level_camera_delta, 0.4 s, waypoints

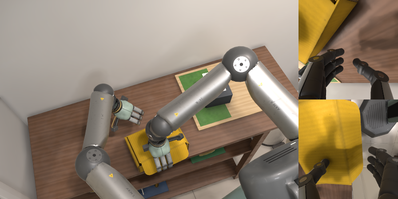R -29 1121 417, -1 100 0, 35 0 -94, 89, tips 0 -54 145, 23 53 147, 0 53 147, -23 52 147. L -134 1159 608, 40 90 15, -84 30 44, 20, tips 0 20 145, 23 -18 147, 0 -18 147, -23 -18 147. Base. Camera 1226, -5 86 51, 100 6 0

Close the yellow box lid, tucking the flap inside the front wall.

R500515501500500500501t500499500i500499500m500500500r500500500 L500500500t500500500i500500500m500501500r500500500 B500500500
